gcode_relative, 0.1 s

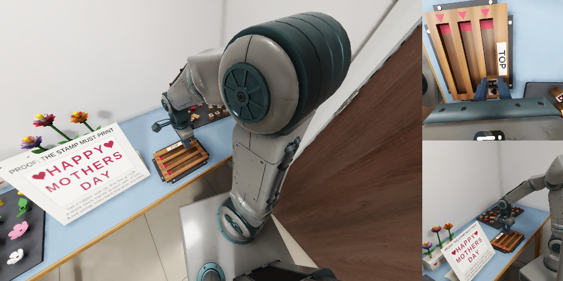R 386 131 34, 0 0 -100, 95 30 0, 23. Camera -4 129 530, 59 -18 -79, -28 -96 0

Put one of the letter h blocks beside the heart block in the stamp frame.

G91 G1 X0.0 Y0.1 Z0.0 A0.0 B0.0 C0.0 S37.8
